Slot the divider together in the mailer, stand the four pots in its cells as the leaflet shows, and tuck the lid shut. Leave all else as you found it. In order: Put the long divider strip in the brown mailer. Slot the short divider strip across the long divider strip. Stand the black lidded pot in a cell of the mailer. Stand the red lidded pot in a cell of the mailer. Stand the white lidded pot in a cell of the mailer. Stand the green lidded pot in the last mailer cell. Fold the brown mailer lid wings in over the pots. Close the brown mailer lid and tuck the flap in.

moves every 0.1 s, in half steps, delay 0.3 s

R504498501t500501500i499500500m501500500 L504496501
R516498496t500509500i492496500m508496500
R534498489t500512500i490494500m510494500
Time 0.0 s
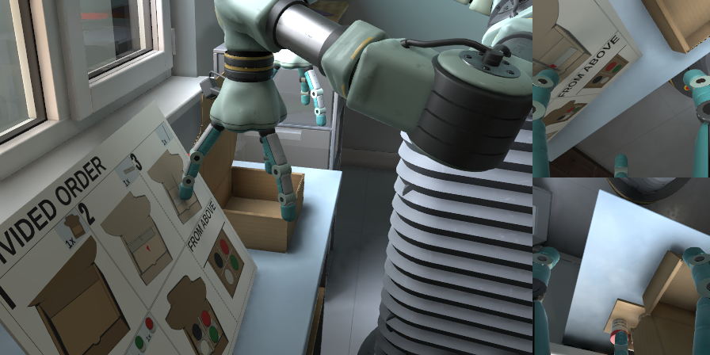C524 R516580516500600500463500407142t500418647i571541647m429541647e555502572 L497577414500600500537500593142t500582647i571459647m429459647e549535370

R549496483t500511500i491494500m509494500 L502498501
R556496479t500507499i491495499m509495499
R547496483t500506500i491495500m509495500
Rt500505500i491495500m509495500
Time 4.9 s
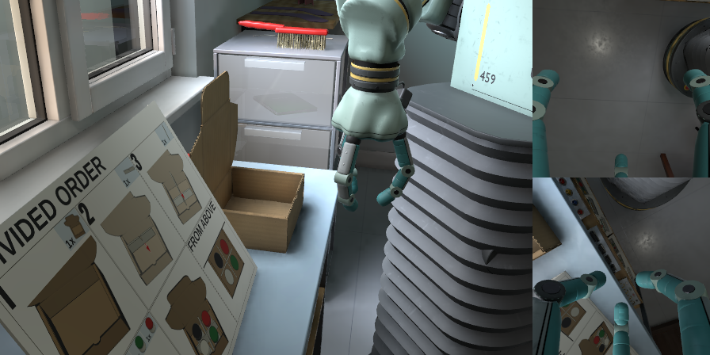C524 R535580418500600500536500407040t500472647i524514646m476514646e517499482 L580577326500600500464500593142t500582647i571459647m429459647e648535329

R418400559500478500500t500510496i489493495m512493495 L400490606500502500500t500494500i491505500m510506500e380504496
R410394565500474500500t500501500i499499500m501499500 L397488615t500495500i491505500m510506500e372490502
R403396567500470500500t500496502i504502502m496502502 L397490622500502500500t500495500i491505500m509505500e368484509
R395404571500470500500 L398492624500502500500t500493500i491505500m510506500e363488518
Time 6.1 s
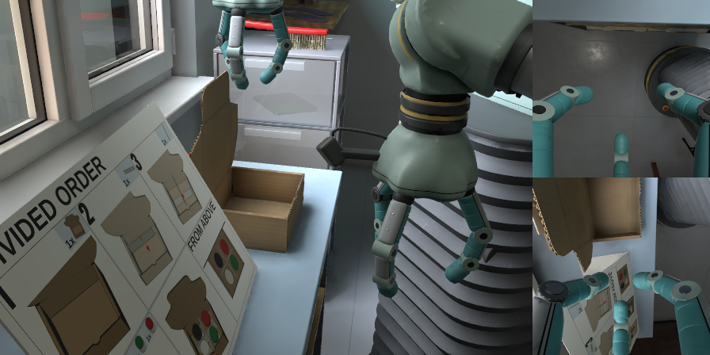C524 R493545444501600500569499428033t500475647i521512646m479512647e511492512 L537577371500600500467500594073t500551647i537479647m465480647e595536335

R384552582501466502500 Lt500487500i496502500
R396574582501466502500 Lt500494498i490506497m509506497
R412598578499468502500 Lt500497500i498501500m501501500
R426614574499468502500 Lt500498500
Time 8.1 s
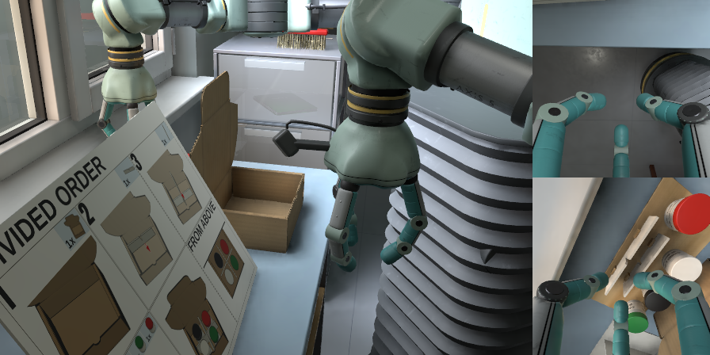C524 R443590483500600500598500481033t500475647i521512646m478512647e502534522 L529578379500600500468500595039t500528647i524486647m476486647e585536340

R507496498
hold
hold
R504496501
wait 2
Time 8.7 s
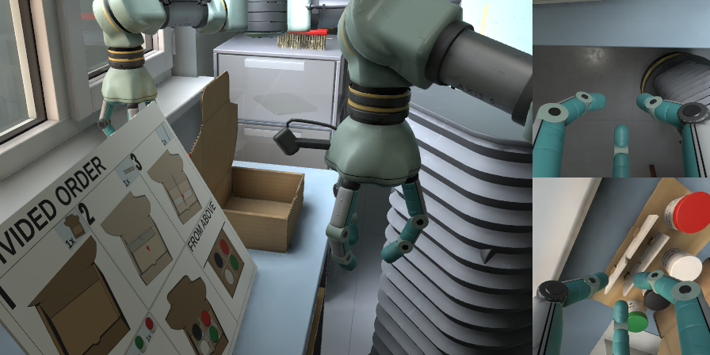C524 R443590482500600500598500480033t500475647i521512646m478512647e502534522 L529578379500600500468500595039t500528647i524486647m476486647e585535340

R512506514500502500500t500505500i497498501m505498500e502500515
R519520527500504500500
R519546529t500505500i496498500m505497500
R513566519t500505500i495497500m505497500
R507576506t500505500i495497500m505497500
R504574501t500505500i495498500m505497500
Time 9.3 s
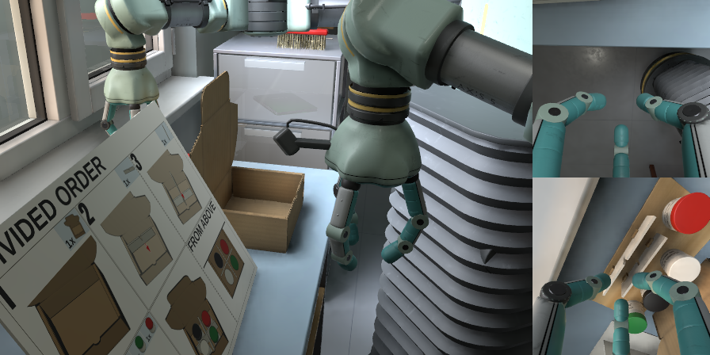C524 R444591484500600500598500480027t500479647i520511647m481511647e502533525 L529578379500600500468500595039t500528647i524486647m476486647e585535340

R502558499t500505500i495497500m505497500
R504540501t500505500i495497500m505497500
R504520501t500505500i495497500m505497500
Rt500501500i494497500m505497500
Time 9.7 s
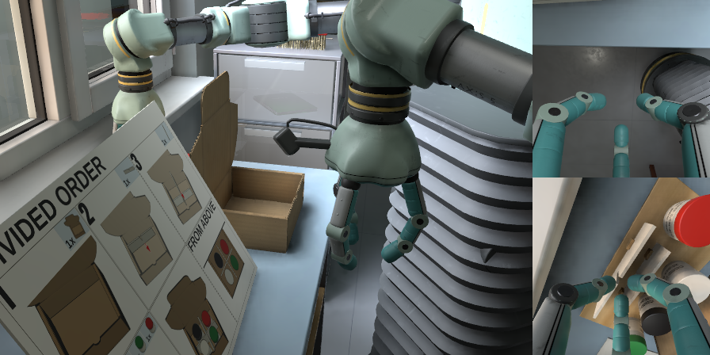C524 R445602486501600500598499479015t500485647i514508647m487508647e503540527 L529578379500600500468500595039t500528647i524486647m476486647e585535340

Ri499499499m506496499
Rt500506497i494496496m506495496
R502498501t500512494i489493492m511492492
R502494501t500516492i485490490m514490489
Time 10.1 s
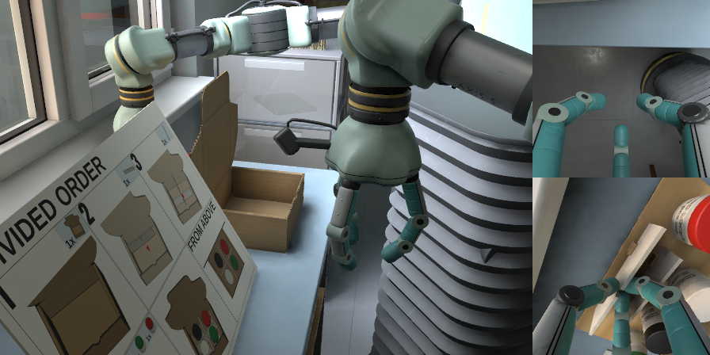C524 R445607486500600500598500479005t500489647i509506648m492506648e503543527 L529578379500600500468500595039t500528647i524486647m476486647e585535340

R504472501
R504446501i487491491
R504408501t500513493
R506378500i488490491
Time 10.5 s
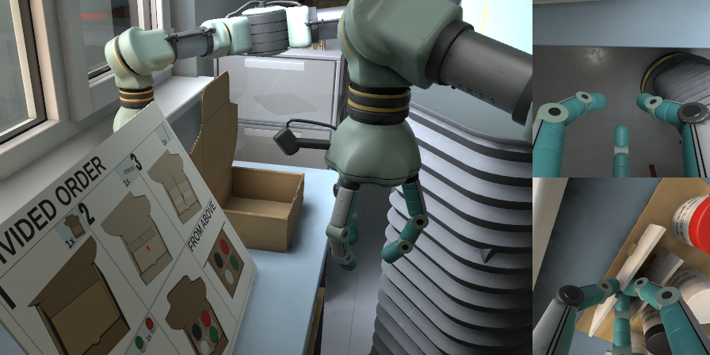C524 R445608486500600500598500479001t500490647i507505646m495504647e503543527 L529578379500600500468500595039t500528647i524486647m476486647e585535340

R509354497
R512344493e498408487
R514340494m512489490
R517340492
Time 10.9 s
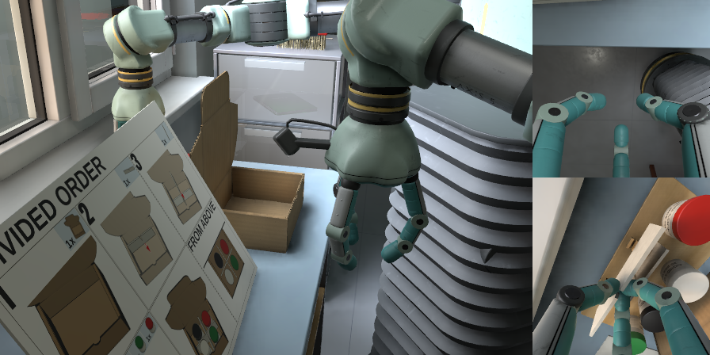C524 R445596486500600500598500479001t500490646i507505646m495505646e502537528 L529578379500600500468500595039t500528647i524486647m476486647e585535340

R530342490
R546348485
R575364479
R600384473500498500500
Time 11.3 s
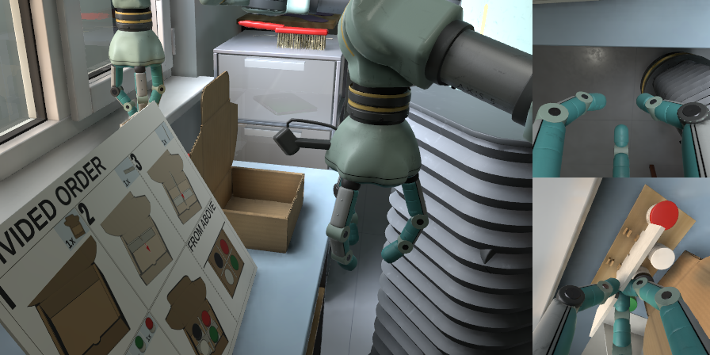C524 R447571485500600500598500479001t500490647i507504646m495504646e503522528 L529578379500600500468500595039t500528647i524486647m476486647e585535340

R624414468i489490492m512488490
R640440464
R651466463
R656484461
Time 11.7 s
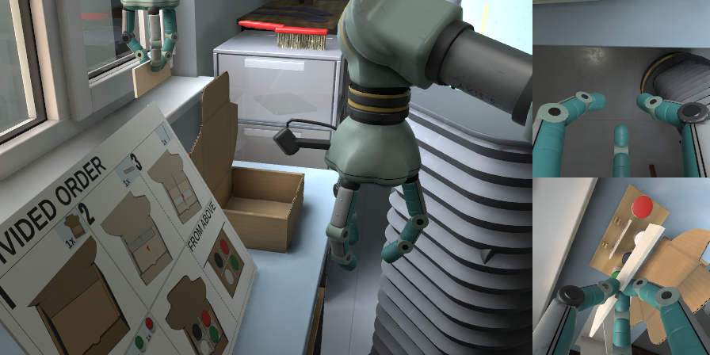C524 R457549481500600500598500479001t500490647i507504646m495504646e505508530 L529578379500600500468500595039t500528647i524486647m476486647e585535340

R656502461
R654516460
R647540460
R632564462
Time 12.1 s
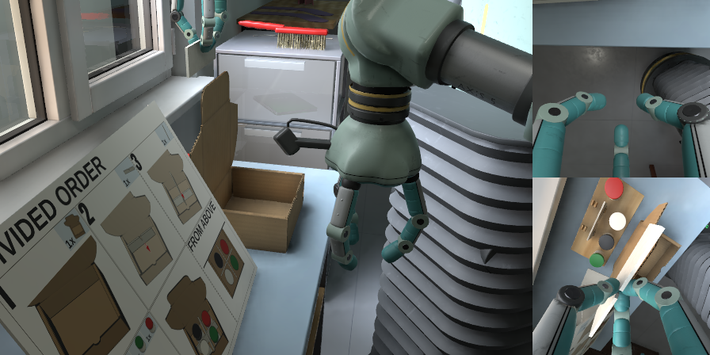C524 R479541475499600500598501480001t500490647i507504646m495504646e509499537 L529578379500600500468500595039t500528647i524486647m476486647e585535340

R595598470t500514492i490489492m511487490
R551624477
R501640490
R470644497499498498500
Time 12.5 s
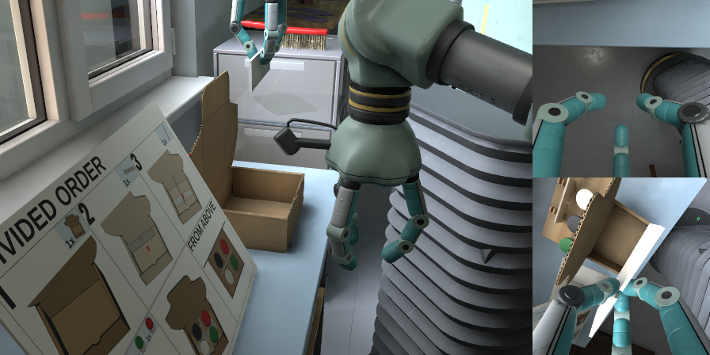C524 R503546469499600500598501480001t500490647i507504646m495504646e511496538 L529578379500600500468500595039t500528647i524486647m476486647e585535340

R453640503
R453630505
R461608505
R474582505
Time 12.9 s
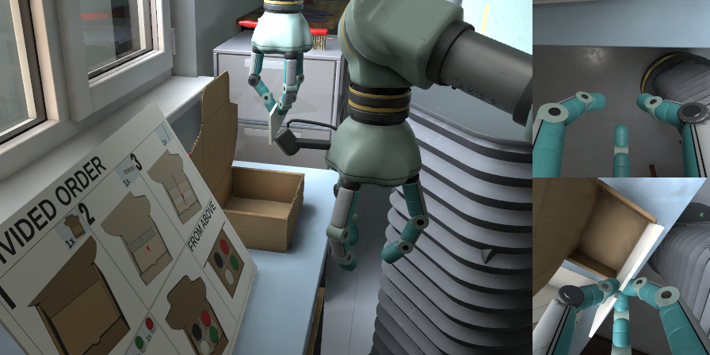C524 R507567466500600500598500480001t500490647i507504646m495504646e506510536 L529578379500600500468500595039t500528647i524486647m476486647e585535340

R487548502i491490493m510487491
hold
hold
hold
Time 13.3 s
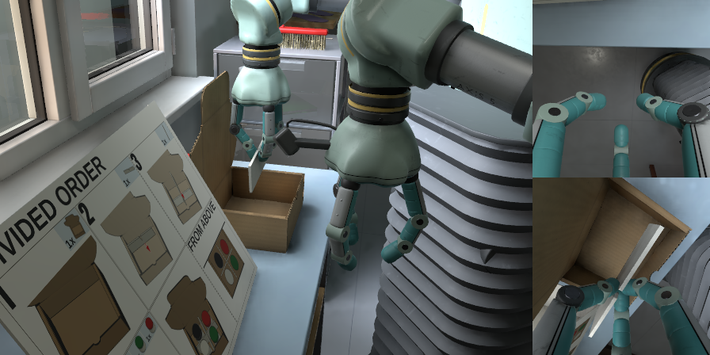C524 R500588467501600500598499480001t500490647i507504646m495504646e503527537 L529578379500600500468500595039t500528647i524486647m476486647e585535340

hold
hold
hold
R499498502
hold
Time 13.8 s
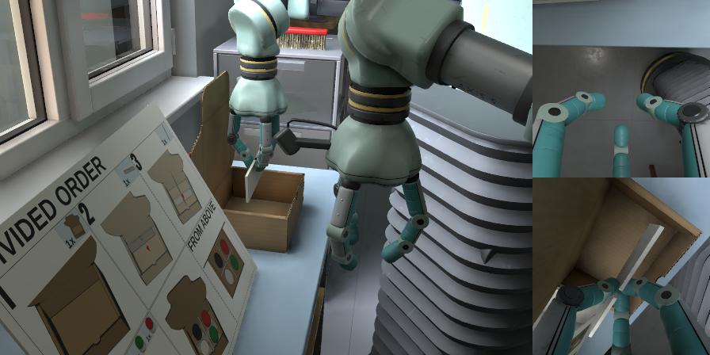C524 R499589467501600500598499480001t500489647i507504646m494504646e503527537 L529578379500600500468500595039t500528647i524486647m476486647e585535340

hold
hold
Rt500515491i492490494m509487491
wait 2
R506510514503504505500
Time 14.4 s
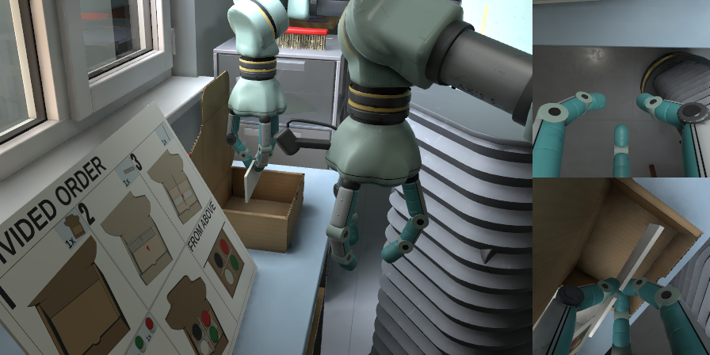C524 R499589467500600500598499480001t500489647i507504646m494504646e503528537 L529578379500600500468500595039t500528647i524486647m476486647e585535340

R510528524504508507500
R510554524504508507500
R506574516
R502582507
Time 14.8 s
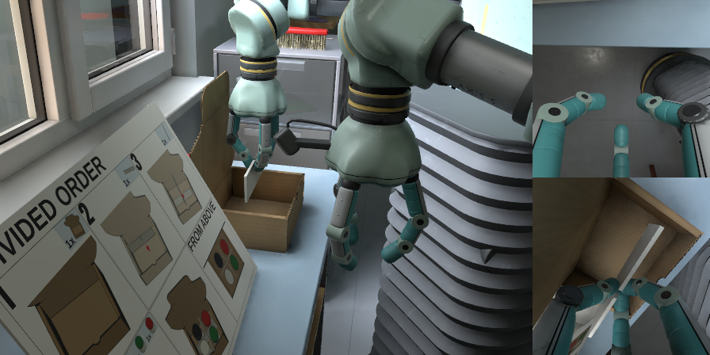C524 R499590467499600500598501479001t500489646i507503646m494503646e503528537 L529578379500600500468500595039t500528647i524486647m476486647e585535340

R501578502
R502562501t500516491i493490494
R502544501
hold
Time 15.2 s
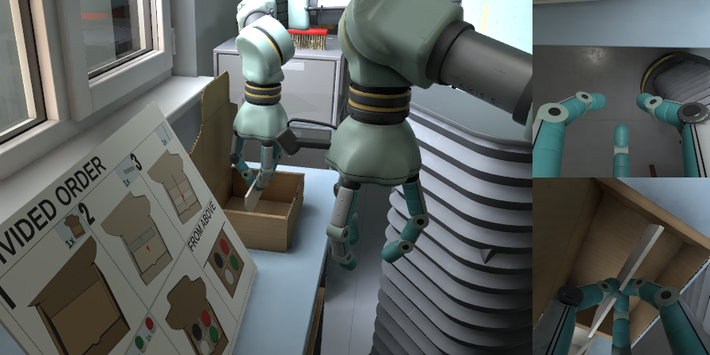C524 R500602470497600502597503477001t500489646i507503646m494503646e504534539 L529578379500600500468500595039t500528647i524486647m476486647e585535340

R502510501499500502500
R502500501
hold
hold
